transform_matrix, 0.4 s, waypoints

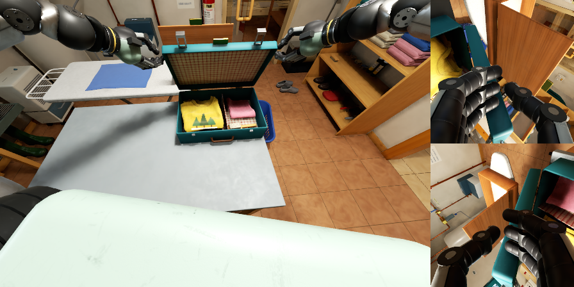R 726 -151 305, 55 60 -58, -64 -14 -76, 4, tips 0 -12 145, 23 10 147, 0 10 147, -23 9 146. L 623 296 305, 75 -31 -58, 64 14 75, 5, tips 0 12 145, 23 -9 146, 0 -10 146, -23 -10 147. Base. Head 8 58. Camera 122 10 574, 52 7 -85, 14 -99 0
right matrix: 0.535 -0.638 0.554 0.726 -0.787 -0.137 0.602 -0.151 -0.308 -0.757 -0.576 0.305; gripper: 0.004; thumb: 0.000 -0.012 0.145; index: 0.023 0.010 0.147; middle: 0.000 0.010 0.147; ring: -0.023 0.009 0.146
left matrix: 0.151 0.642 0.752 0.623 0.942 0.139 -0.307 0.296 -0.301 0.754 -0.583 0.305; gripper: 0.005; thumb: 0.000 0.012 0.145; index: 0.023 -0.009 0.146; middle: 0.000 -0.010 0.146; ring: -0.023 -0.010 0.147
base: 0.000 0.000 0.000
head: 0.140 1.013

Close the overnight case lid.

right matrix: 0.518 -0.680 0.518 0.696 -0.790 -0.150 0.594 -0.154 -0.327 -0.718 -0.615 0.287; thumb: 0.000 -0.011 0.145; middle: 0.000 0.009 0.147; ring: -0.023 0.014 0.149
left matrix: 0.137 0.685 0.716 0.594 0.938 0.142 -0.316 0.286 -0.318 0.715 -0.623 0.287; gripper: 0.004; thumb: 0.000 0.012 0.146; index: 0.023 -0.010 0.146; middle: 0.000 -0.011 0.147; ring: -0.023 -0.016 0.149
